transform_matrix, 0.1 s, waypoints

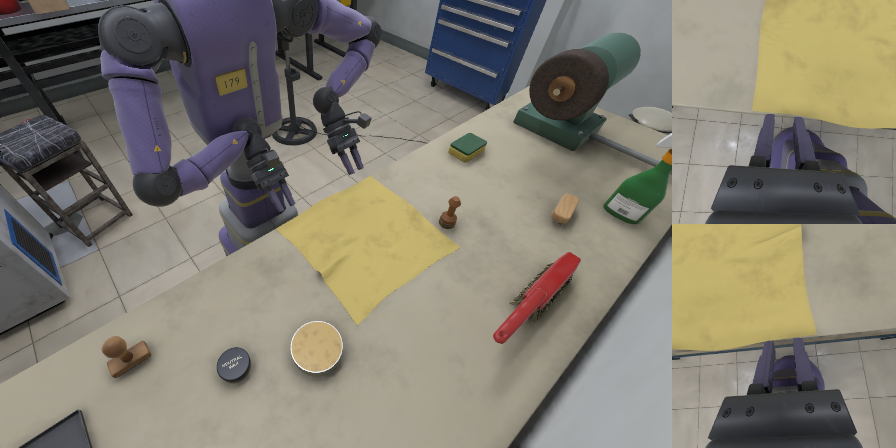R 232 -20 860, 71 0 -71, 0 -100 0, 21. L 236 193 862, 66 0 -75, 0 -100 0, 21. Camera 727 -277 1414, -51 42 -75, 63 77 1
right matrix: 0.706 0.000 0.708 0.232 -0.001 -1.000 0.001 -0.020 0.708 -0.002 -0.706 0.860; gripper: 0.021
left matrix: 0.752 0.001 0.659 0.236 0.000 -1.000 0.002 0.193 0.659 -0.002 -0.752 0.862; gripper: 0.021

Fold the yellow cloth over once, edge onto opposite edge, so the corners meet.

right matrix: 0.706 -0.004 0.708 0.236 -0.006 -1.000 0.000 -0.021 0.708 -0.004 -0.706 0.857
left matrix: 0.752 0.001 0.659 0.239 -0.001 -1.000 0.002 0.192 0.659 -0.002 -0.752 0.859
